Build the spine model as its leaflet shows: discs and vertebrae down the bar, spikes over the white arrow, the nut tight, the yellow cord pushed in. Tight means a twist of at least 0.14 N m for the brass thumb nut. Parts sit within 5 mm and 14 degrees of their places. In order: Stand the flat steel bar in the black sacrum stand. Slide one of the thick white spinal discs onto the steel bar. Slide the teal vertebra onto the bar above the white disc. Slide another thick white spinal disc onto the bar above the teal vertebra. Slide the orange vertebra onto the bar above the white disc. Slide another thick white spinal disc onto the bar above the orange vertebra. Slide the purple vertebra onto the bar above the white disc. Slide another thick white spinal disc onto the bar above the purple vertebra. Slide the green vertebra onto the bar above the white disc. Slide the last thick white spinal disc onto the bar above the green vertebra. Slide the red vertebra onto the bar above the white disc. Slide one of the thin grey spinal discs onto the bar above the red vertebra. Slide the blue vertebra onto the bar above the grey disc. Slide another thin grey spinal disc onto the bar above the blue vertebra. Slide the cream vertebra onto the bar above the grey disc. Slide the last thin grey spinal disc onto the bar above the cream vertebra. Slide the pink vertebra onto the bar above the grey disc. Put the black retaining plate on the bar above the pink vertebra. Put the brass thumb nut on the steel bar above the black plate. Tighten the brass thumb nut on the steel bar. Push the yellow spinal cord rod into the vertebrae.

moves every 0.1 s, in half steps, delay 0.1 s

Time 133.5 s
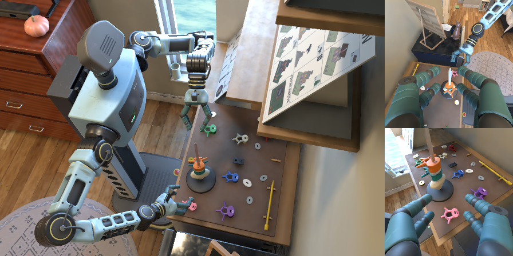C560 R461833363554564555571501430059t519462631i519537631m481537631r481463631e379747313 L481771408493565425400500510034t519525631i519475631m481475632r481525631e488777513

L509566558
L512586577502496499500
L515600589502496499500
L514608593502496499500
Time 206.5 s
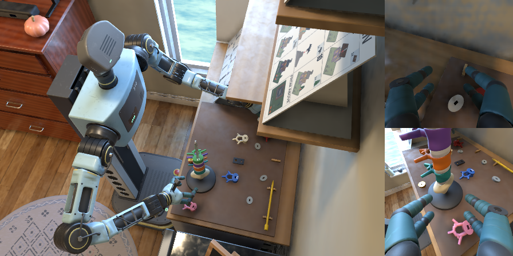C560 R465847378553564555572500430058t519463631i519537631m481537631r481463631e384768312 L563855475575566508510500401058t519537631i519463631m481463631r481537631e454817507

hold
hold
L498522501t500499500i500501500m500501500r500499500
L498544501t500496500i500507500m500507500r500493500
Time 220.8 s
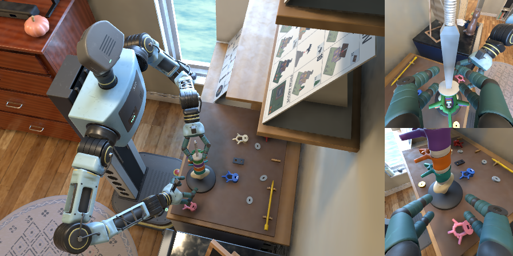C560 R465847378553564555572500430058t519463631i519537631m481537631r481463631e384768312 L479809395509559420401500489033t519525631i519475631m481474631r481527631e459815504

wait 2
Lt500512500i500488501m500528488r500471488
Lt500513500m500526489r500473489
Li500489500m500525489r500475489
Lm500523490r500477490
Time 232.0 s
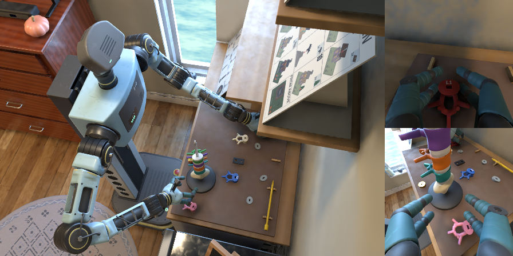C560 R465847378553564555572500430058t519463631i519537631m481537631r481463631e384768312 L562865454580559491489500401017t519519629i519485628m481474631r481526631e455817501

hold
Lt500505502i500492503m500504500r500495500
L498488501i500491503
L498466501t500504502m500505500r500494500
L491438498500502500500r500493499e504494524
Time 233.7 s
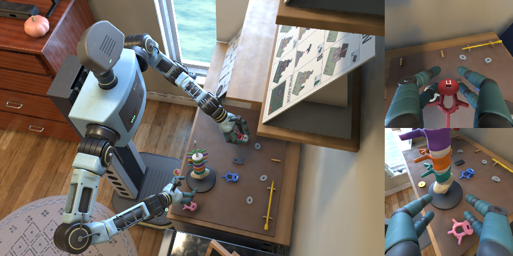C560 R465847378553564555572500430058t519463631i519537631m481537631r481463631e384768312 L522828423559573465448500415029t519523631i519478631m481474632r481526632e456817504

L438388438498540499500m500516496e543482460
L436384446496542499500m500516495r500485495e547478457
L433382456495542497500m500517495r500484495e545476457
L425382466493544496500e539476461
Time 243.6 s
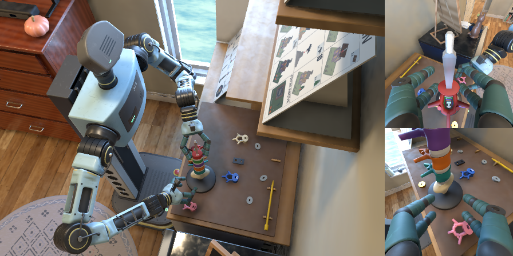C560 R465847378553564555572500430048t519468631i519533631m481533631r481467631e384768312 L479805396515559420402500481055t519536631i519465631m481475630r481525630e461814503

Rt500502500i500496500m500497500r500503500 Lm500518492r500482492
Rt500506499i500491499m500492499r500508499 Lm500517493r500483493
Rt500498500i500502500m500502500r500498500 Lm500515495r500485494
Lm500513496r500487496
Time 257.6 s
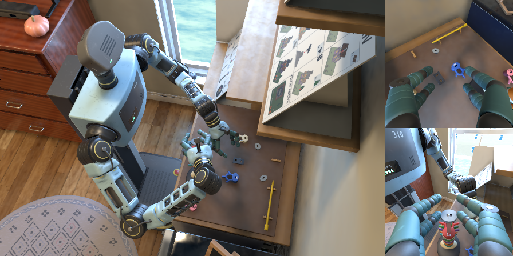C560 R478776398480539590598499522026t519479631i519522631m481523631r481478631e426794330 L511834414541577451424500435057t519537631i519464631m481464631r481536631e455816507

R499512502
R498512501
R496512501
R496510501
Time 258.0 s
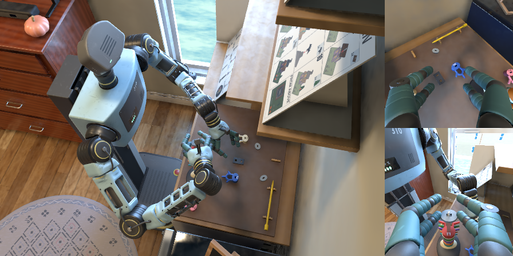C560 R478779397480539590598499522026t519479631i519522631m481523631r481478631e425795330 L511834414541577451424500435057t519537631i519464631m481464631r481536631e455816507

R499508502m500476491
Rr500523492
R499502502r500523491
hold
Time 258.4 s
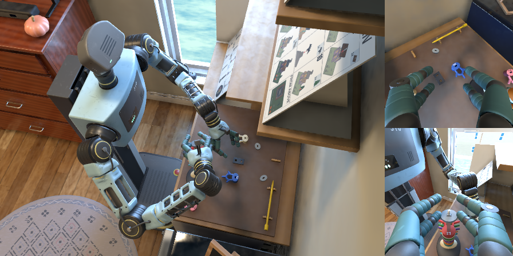C560 R478780398480539590598499522026t519479631i519522631m481523631r481478631e425795330 L511834414541577451424500435057t519537631i519464631m481464631r481536631e455816507

Rm500475490
hold
Rr500524491
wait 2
Rm500474490
R499500502
hold
Rm500474489r500525490
hold
Rm500473489
hold
R497508503
R497526503
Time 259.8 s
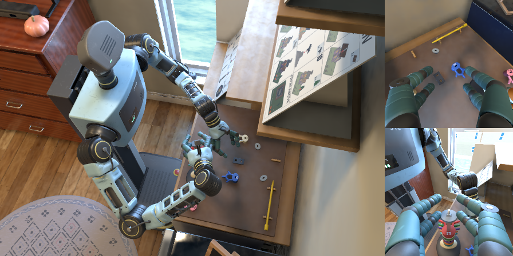C560 R478781398480539590598499522026t519479631i519522631m481522631r481478631e425796330 L511834414541577451424500435057t519537631i519464631m481464631r481536631e455816507

R496552501r500526490
R498578501
R498586501r500526489
R498576501m500472488
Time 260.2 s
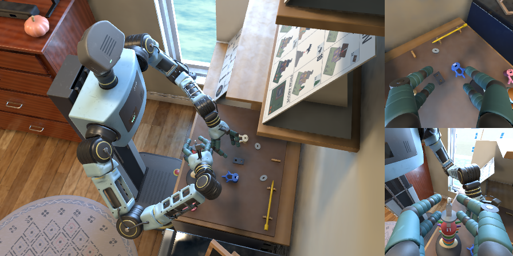C560 R478792398480539590598499522026t519479631i519522631m481522631r481478631e421799331 L511834414541577451424500435057t519537631i519464631m481464631r481536631e455816507

R499556502
R497534503
R499518502r500527489
hold
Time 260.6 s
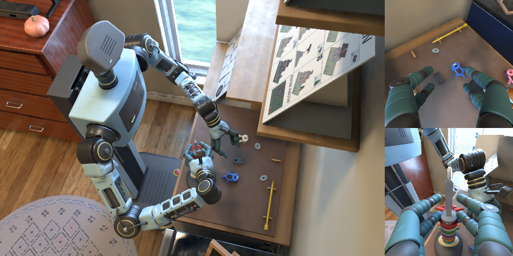C560 R478800398480539590597499522026t519479631i519522631m481522631r481478631e418801332 L511834414541577451424500435057t519537631i519464631m481464631r481536631e455816507

R498502501m500471488
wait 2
Rr500528488
Rt500488500i500511500m500482492r500516492 Lt500498500i500503500m500503500r500497500
Rm500484492r500514493 Lt500494499i500509499m500509499r500491499
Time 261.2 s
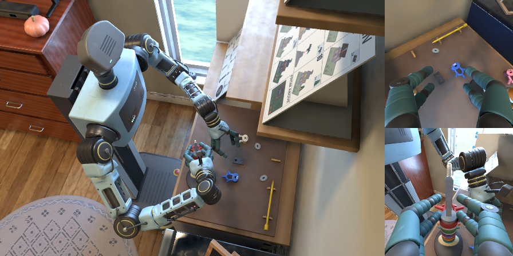C560 R478801398480539590597499522026t519479631i519522631m481522631r481478631e418801332 L511834414541576451424500435057t519537631i519464631m481464631r481536631e455816507

Rm500486493r500513493 Lt500498500i500503500m500503500r500497500
Rm500488494r500512495 Lt500495499i500508499m500508499r500492499
Rm500490496r500510496 Lt500500501i500498501m500498501r500502501
Rm500492497r500509497
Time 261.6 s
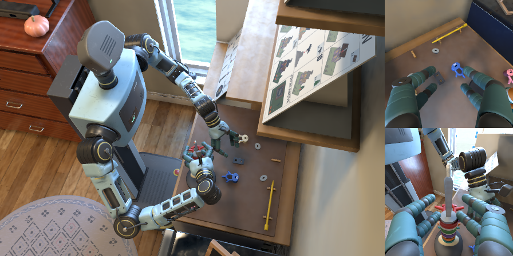C560 R478801398480539590598499522049t519467631i519532631m481522629r481476629e418801332 L511834415541576451424500435047t519532631i519469631m481469631r481531631e455816507

Rm500494497r500507497 Lm500496501
Rm500495498r500505498 Lt500501500i500498500r500502500
Rm500497499r500504499
Rm500498500r500502500
R500494492m500500501r500501500 L498506494502502499500
R506484474m500502501r500499501 L501520481505504503500
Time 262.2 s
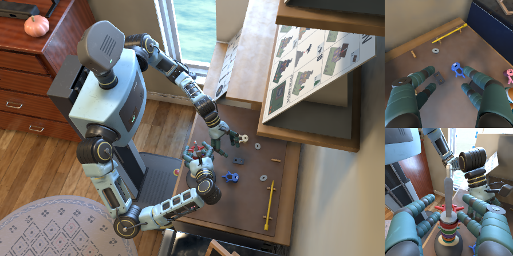C560 R478801398480539590597499522049t519467631i519532631m481524629r481476629e418801332 L511834414541577451424500435050t519533631i519467631m481467631r481533631e455816506

R514472449498500499500m500503501r500498501 L504542462508510506500
R524466426495498497500m500505501r500496501 L508562442513514509500e528492447
R535490429486492493500m500507501r500493501 L510576429515518509500
R544536455470484487500m500506501e554456494 L510578427515520511500
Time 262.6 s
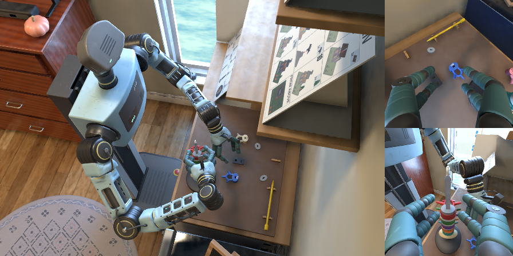C560 R482796388480541589597498523049t519467631i519532631m481527630r481473630e422797330 L512843407535581453420500440050t519533631i519467631m481467631r481533631e459815497

R545578482456476482500r500495501e558458501 L509570438513518509500
R539600492447474481500e554458502 L504552453508514508500
R524608479447470479500e538470503 L503532470505508503500
R502612460449466478500m500501500e518482499 L498514486502504501500
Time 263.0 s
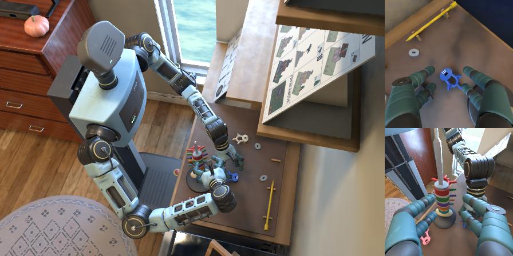C560 R489810383473563573593497537049t519467631i519532631m481532631r481468631e431790330 L513855396526586456414500449050t519533631i519467631m481467631r481533631e463813487

R475608444453462479500e494492491
R452594436458460480500 L498498501
R433570435470462487500
R418542439489466499500e449484462
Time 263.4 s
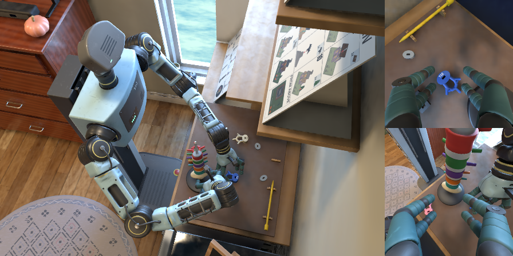C560 R485829372469583546581498558049t519467631i519532631m481532631r481468631e427789327 L513856395525587457414500450050t519533631i519467631m481467631r481533631e463813486

R417518449504472507500e453476461
R429502465509480510500
R452494482508488508500
R476494494
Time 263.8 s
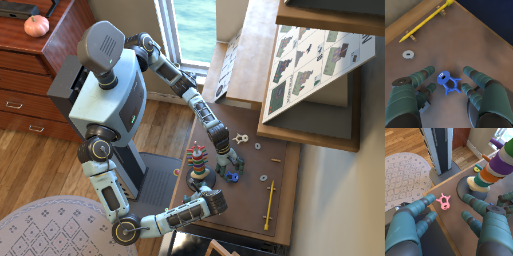C560 R471833363460582541571500571049t519467631i519532631m481532631r481467631e419786321 L513856395525587457414500450050t519533631i519467631m481467631r481533631e463813486

hold
hold
R499498502
hold
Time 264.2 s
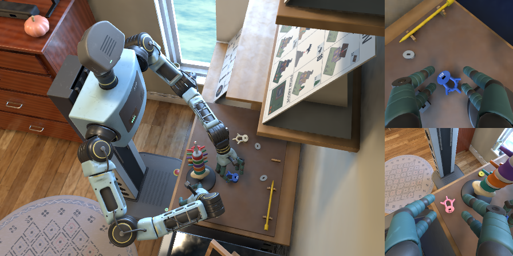C560 R469832363458581541570500572049t519467631i519532631m481532631r481467631e418785320 L513856395525587457414500450050t519533631i519467631m481467631r481533631e463813486

hold
hold
L499498504
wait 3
L499522502
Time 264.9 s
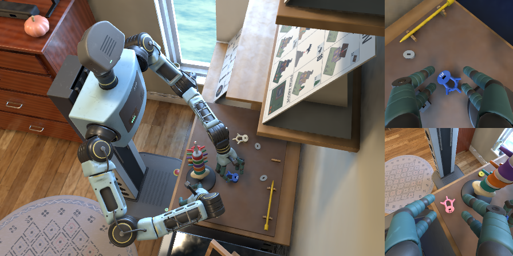C560 R469832363458581541570500572049t519467631i519532631m481532631r481467631e418785320 L514856395525587457414500450050t519533631i519467631m481467631r481533631e463813486

L497544505
L497556505
L497550505
L500536506
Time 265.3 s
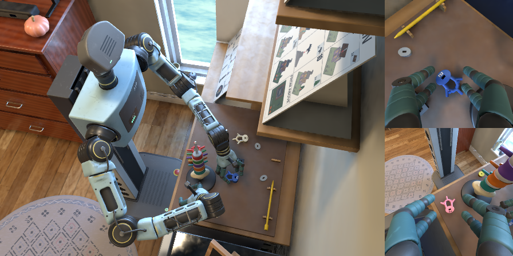C560 R469832363458581541570500572049t519467631i519532631m481532631r481467631e418785320 L513863395525587457414500450050t519533631i519467631m481467631r481533631e461814486

L501520510
L500508516500508500500
L501502520500516500500
L506500523500522500500
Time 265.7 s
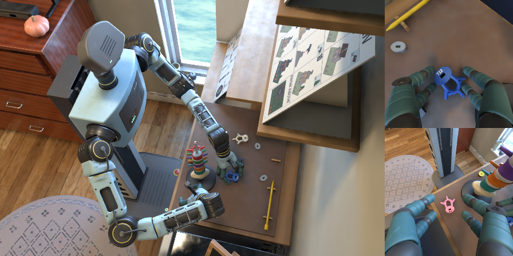C560 R469832363458581541570500571049t519467631i519532631m481532631r481467631e418785320 L514867397524587456412500452050t519533631i519467631m481467631r481533631e461815487

L508498523498524501500
L510498522498526501500
L511498520500526500500
L510500516500524500500
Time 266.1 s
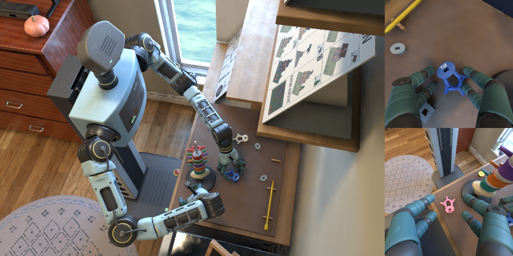C560 R469832363458581541570500571049t519467631i519532631m481532631r481467631e418785320 L515867401517586453406500465050t519533631i519467631m481467631r481533631e464813491

L509498512500520500500
L506498509
L504496507500506500500
L499494502
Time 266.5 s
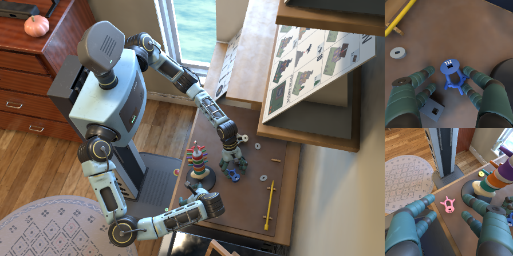C560 R469832363458581541570500571049t519467631i519532631m481532631r481467631e418785320 L517867402512587451403500476050t519533631i519467631m481467631r481533631e466812491

L496486499
L494460491495492497500e504496507
L497434480491484496500
L502436467481470492500
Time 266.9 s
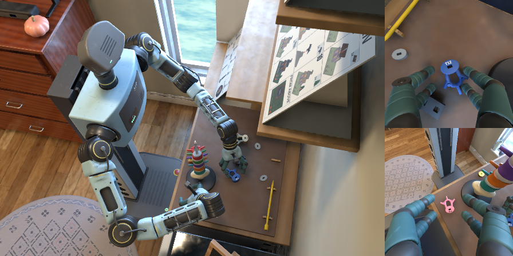C560 R469832363458581541570500571049t519467631i519532631m481532631r481467631e418785320 L516863401514586451403500474050t519533631i519467631m481467631r481533631e466811493

L505454457477462491500
L504476460477464491500
L505484470484472494500
L502492483491484496500
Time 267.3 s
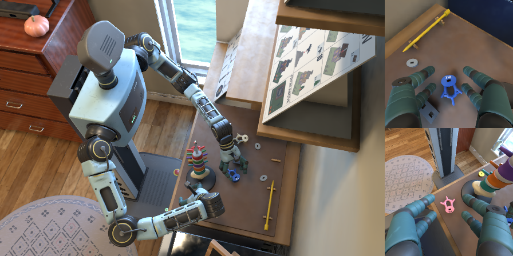C560 R469832363458581541570500572049t519467631i519532631m481532631r481467631e418785320 L518855394528579445411500455050t519533631i519467631m481467631r481533631e462814490

L500496494495492497500
hold
hold
hold
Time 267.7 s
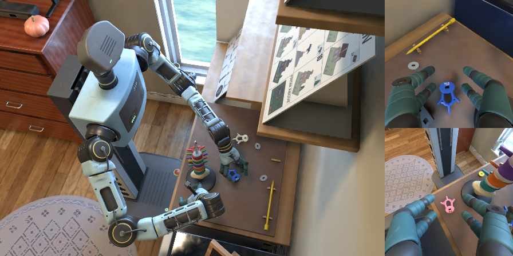C560 R469832363458581541570500572049t519467631i519532631m481532631r481467631e418785320 L518855392532577444413500450050t519533631i519467631m481467631r481533631e461815489

L501514504495492497500
L504530507493484496500
L504544507492484494500
L502550506495488495500
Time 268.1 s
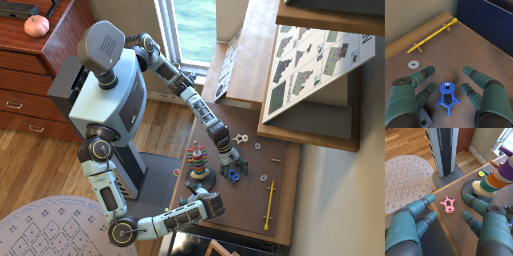C560 R469832363458581541570500572049t519467631i519532631m481532631r481467631e418785320 L519858393536575444416500445050t519533631i519467631m481467631r481533631e458816489

L501542504
L499532502
R499498502 L499516502
hold
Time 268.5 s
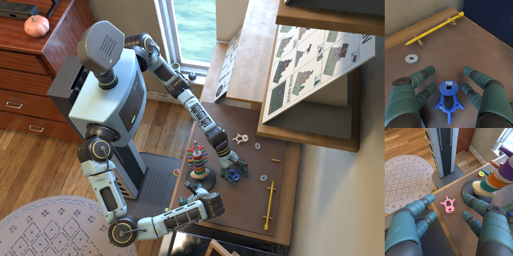C560 R469832363458581541570500571049t519467631i519532631m481532631r481467631e418785320 L519865393540573444418500442050t519533631i519467631m481467631r481533631e456817488

hold
hold
Lt500488500i500512500m500511500r500488500
Lt500497499i500505499m500505499r500495499
Lt500496500i500504500m500504500r500496500
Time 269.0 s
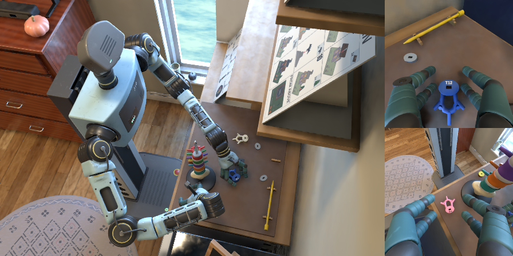C560 R469832363458581541570500571049t519467631i519532631m481532631r481467631e418785320 L519866393540573444418500442038t519527631i519473631m481473631r481527631e456817488

Lt500495500i500505500m500506500r500495500
Lt500495500m500505500r500496500
Lt500495500m500505500r500495500
Lt500499499i500503499m500504499r500496499
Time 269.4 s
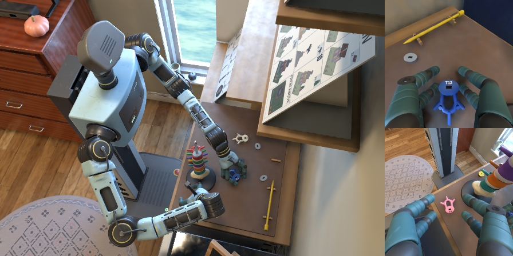C560 R469832363458581541570500572049t519467631i519532631m481532631r481467631e418785320 L519866393540573444418500442029t519523631i519477631m481474632r481526631e456817488

Lt500496499i500506498m500509498r500491498
Lt500493498i500511496m500514496r500486496
Lt500494498
hold
Lt500504502i500493503m500504500r500496500
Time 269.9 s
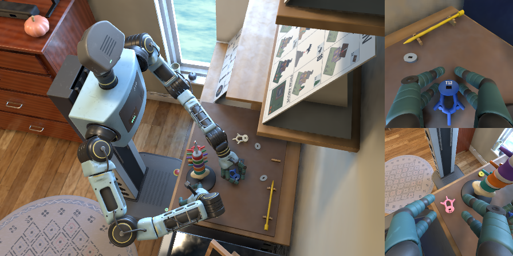C560 R469832363458581541570500571049t519467631i519532631m481532631r481467631e418785320 L519866393540573444418500442013t519516629i519487628m481475631r481525631e456817488

Lr500495500
Lm500505500
L499488502m500506499r500493499
L499466502t500501500m500507499
